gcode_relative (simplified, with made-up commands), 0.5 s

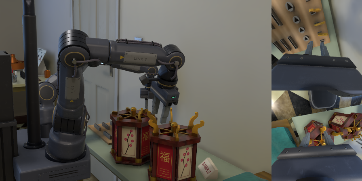R 321 -408 292, 0 29 -96, 1 96 29, 48. L 621 146 128, 0 0 -100, 90 -43 0, 25. Base. Camera -312 -1381 642, 47 85 -22, 88 -48 2

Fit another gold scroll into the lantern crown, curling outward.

T2 G91 G1 X7.5 Y1.6 Z-12.3 A0.1 B0.0 C45.5 S25.5
